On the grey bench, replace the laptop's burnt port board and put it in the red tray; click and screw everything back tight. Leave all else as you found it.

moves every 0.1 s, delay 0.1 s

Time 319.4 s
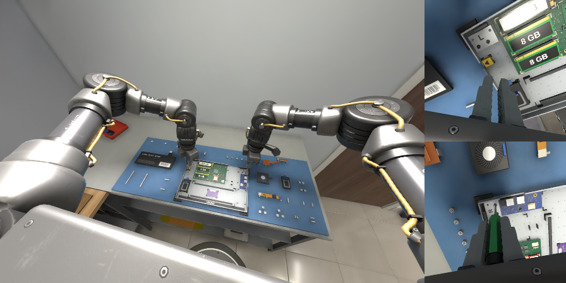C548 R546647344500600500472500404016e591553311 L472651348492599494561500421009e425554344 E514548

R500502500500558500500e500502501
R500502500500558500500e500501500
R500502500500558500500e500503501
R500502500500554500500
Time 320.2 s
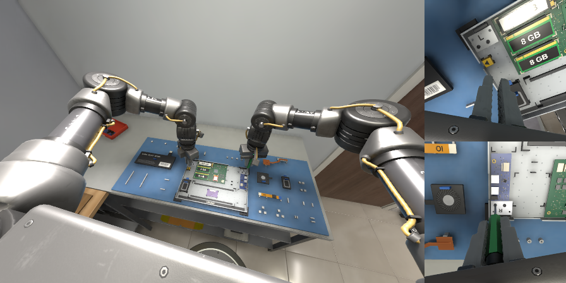C548 R546647344500600500400500495016e591555311 L472651348492599494561500421009e425554344 E514548

R500499500500493500500
R501496500500483500500
R501496500500466500500
R500498499500451500500e496484501
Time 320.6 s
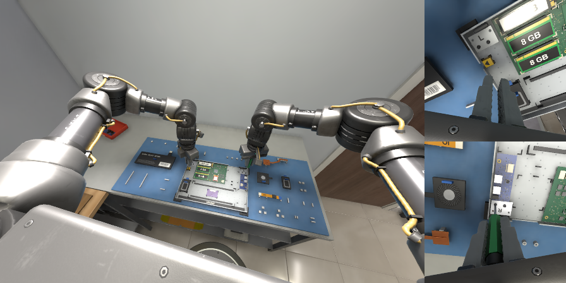C548 R546646344500600500402500479016e591554311 L472651348492599494561500421009e425554343 E514548

R499499499500444500500
R500499500500443500500
R500499501500443500500
R501500500500443500500
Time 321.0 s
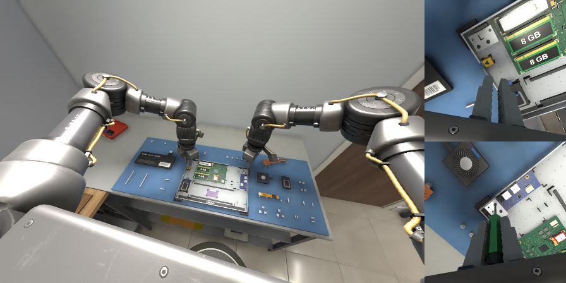C548 R546645344500600500456500410016e589547311 L472651348492599494561500421009e425553344 E514548

R500500500500442500500e491485501
R500500500500443500500
R499499500500443500500
R500499500500443500500
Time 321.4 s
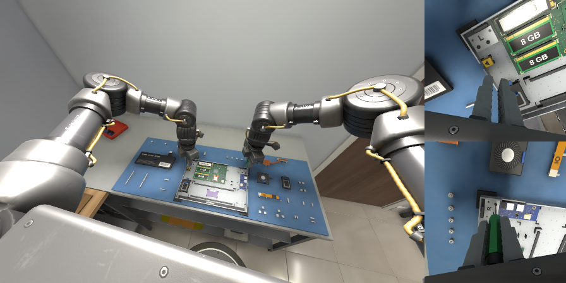C548 R546646344500600500527500404016e586543311 L472651348492599494561500421009e425554344 E514548

R500499500500442500500e496493500
R500500500500443500500e499499500
R500500500500442500500e500500500
R500500500500442500500e500500500
